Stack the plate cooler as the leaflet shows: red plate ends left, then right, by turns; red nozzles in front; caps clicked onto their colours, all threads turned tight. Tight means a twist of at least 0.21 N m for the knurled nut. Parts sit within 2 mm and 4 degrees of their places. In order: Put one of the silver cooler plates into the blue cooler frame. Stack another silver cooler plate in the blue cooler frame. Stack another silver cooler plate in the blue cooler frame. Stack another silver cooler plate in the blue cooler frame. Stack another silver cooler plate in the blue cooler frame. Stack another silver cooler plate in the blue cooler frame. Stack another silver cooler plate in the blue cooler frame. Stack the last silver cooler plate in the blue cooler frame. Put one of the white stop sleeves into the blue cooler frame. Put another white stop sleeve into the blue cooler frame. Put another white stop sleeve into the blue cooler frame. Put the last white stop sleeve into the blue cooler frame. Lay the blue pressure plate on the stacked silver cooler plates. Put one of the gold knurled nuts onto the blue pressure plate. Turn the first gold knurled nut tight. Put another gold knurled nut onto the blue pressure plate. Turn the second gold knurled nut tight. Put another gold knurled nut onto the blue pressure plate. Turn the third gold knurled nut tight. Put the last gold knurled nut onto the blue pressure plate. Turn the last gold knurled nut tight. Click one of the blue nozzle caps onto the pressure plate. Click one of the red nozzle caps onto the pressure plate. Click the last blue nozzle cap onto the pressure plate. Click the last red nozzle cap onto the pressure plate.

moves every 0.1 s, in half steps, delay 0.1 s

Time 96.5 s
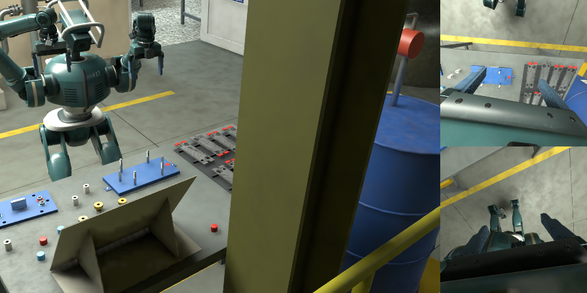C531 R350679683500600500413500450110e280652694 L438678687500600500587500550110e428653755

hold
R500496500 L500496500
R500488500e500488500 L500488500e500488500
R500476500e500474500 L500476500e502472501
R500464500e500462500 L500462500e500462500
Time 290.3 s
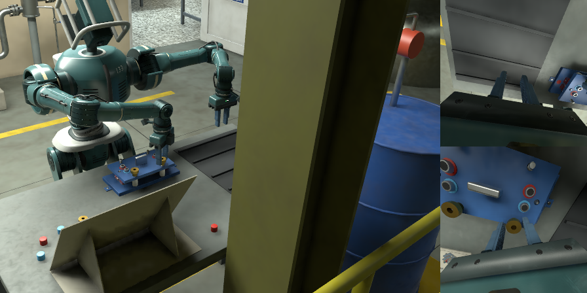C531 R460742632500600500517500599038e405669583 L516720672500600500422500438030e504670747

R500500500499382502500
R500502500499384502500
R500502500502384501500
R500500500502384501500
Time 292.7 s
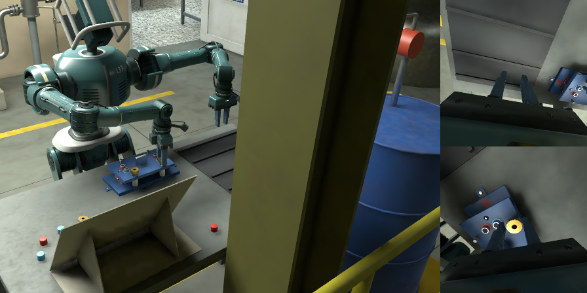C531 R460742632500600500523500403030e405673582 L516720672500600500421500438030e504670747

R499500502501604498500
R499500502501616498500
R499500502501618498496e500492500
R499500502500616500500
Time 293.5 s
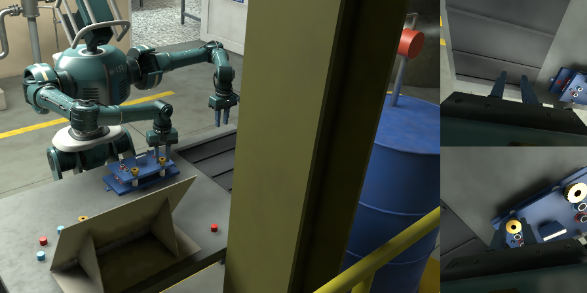C531 R460742631500600500401500483030e404672582 L516720672500600500421500438030e504669747

R499498502500618497500e502486504
R499498502501616498500
R499498502501616498500
R499498502501618498500
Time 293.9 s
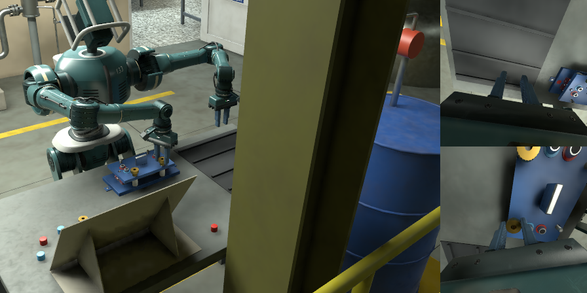C531 R460742631500600500433500574030e404670582 L516720672500600500422500438030e504671747

R499498502500618500500
R499498502500618500500
R500498500498618499500
R500498500498616499500
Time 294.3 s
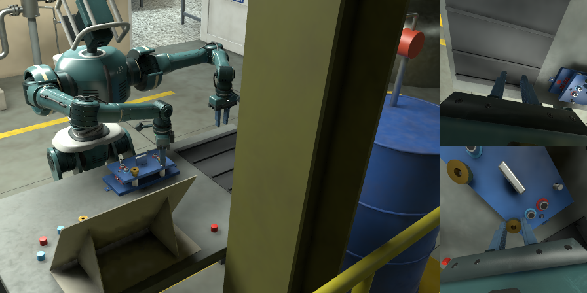C531 R460742631500600500505500600030e405669583 L516720672500600500422500438030e504670747

R500498500498616499500
R500496500501618498500
R500496500501618498500
R500496500500616500500
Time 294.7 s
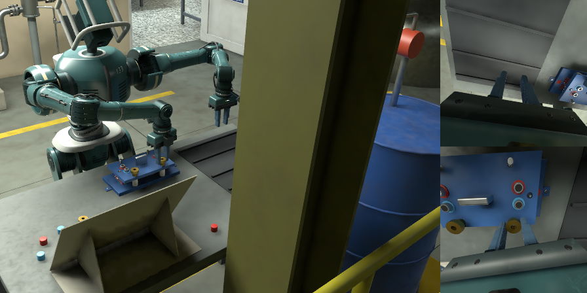C531 R460742631500600500580500560030e405667583 L516720672500600500421500438030e504670747

R500496500500616500500
R500496500498618499500e502476507
R500496500498614499500
R500496500500590500500
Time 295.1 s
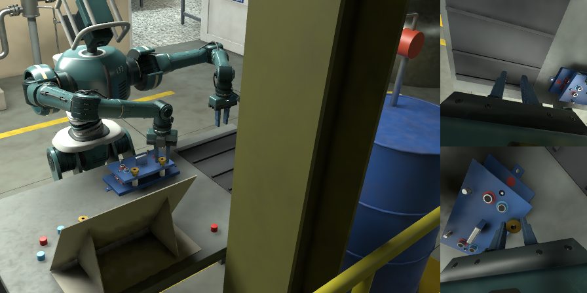C531 R460742631500600500595500469030e405663584 L516720672500600500421500438030e504670747

R498496499501556498510
R498496499500506500508
R499498502500460500500
R499502502500420500500
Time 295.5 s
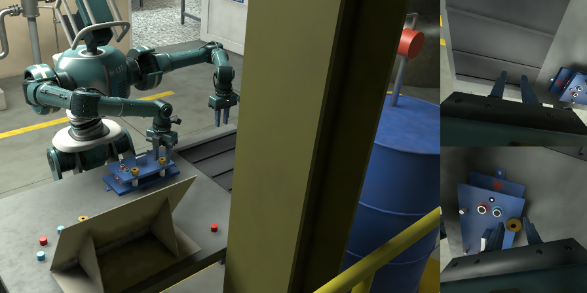C531 R460741632500600500597500476038e405663584 L516720672500600500421500438030e504670747

R498502499499394502500
R500500500499384502500
R500500500500384503500
R501500498500384503500
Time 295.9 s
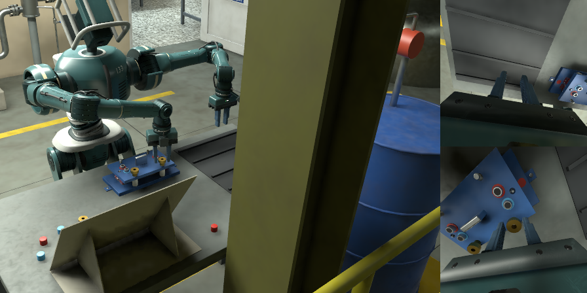C531 R460741631500600500587501549038e405666583 L516720672500600500422500438030e504670747

R501500498500382500500
R500500500500384500500
R499500502500384500500
R500500500500382500500
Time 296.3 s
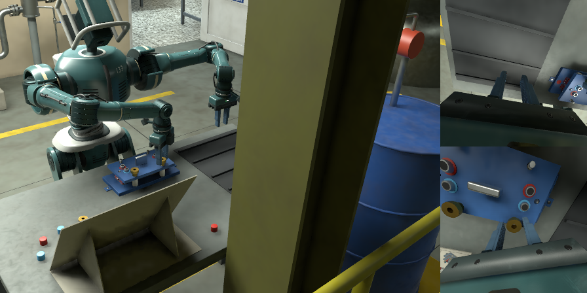C531 R460741631500600500517500598038e405668582 L516720672500600500422500438030e504670747

R500502500499382502500
R500502500499382502500
R500500500502384501500
R500500500502384501500
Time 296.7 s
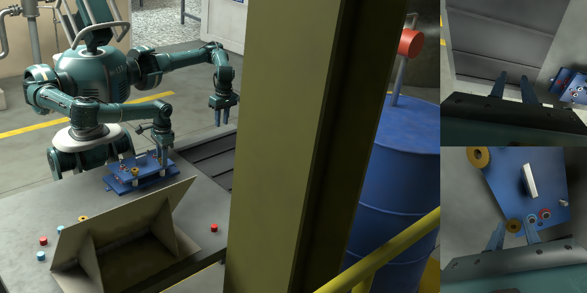C531 R460742631500600500434500575038e404670582 L516720672500600500422500438030e504670747

R500500500499384502500
R500500500499386502500
R500500500500384500500
R500500500500384500500
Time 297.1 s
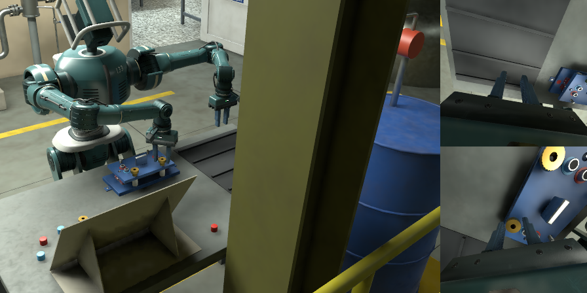C531 R460742631500600500401500486038e404672582 L516720672500600500422500438030e504670747

R500500500499382502500
R500500500499384502500
R500500500500382503500
R500500500500384503500
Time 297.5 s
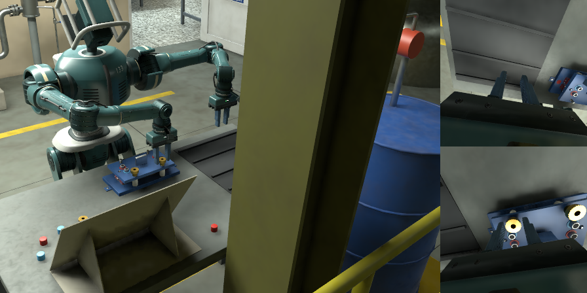C531 R460742631500600500440500420038e404673581 L516720672500600500421500438030e504670747

R500500500500384500500
R500500500500384500500
R500500500499388502500
R500500500499412502500
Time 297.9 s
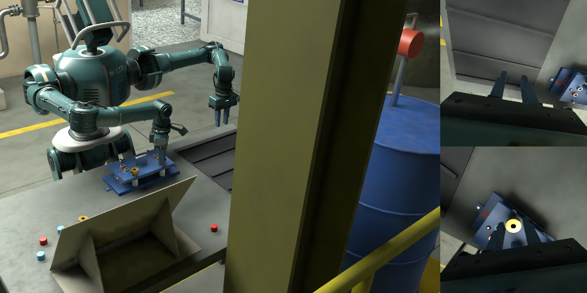C531 R460742632500600500530500405038e404674581 L516720672500600500421500438030e504670747

R500500500500442500500
R500500500500470500500
hold
R500500500
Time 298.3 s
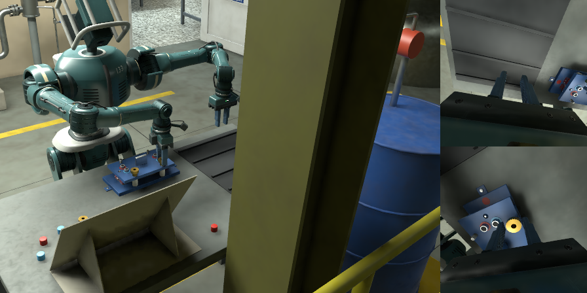C531 R460742632500600500548500412038e404674581 L516720672500600500421500438030e504670747

hold
R500500500500504500488
R500500500500524500500
R500500500500552500500
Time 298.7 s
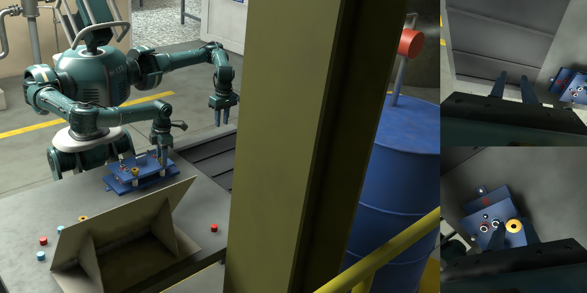C531 R460742631500600500541500409029e404674581 L516720672500600500422500438030e504670747

R500500500500582500500e500492500
R500500500500604500500 Le500500500
R500500500500614500500e500490503
R498500499501616498500 Le500504500
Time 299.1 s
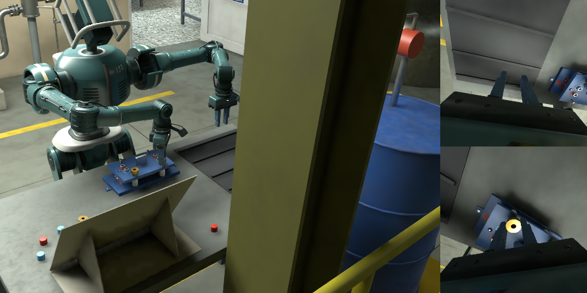C531 R460742631499600500470500405029e405672582 L516720672500600500421500438030e504671747

R498500499498616499500e500492500
R498500499498618499500
R498500499500618500500
R498500499500618500500
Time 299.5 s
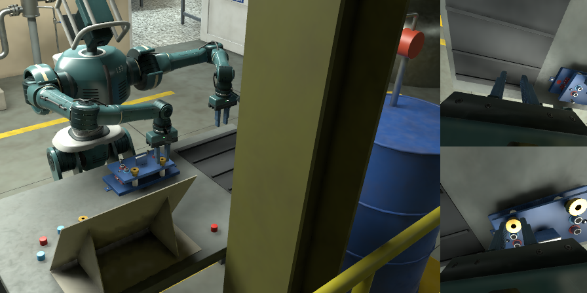C531 R460742632499600500407500463029e405671582 L516720672500600500421500438030e504670747

R498500499498616499500
R498500499498616499500
R498500499498618499500
R498500499501618498500
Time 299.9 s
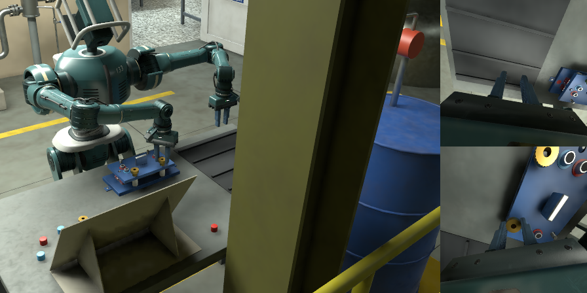C531 R460742632499600500413499548029e405671582 L516720672500600500421500438030e504670747

R498500499500618497500
R498500499498618499500
R498500499500616500500
R498500499500616500500e502484504
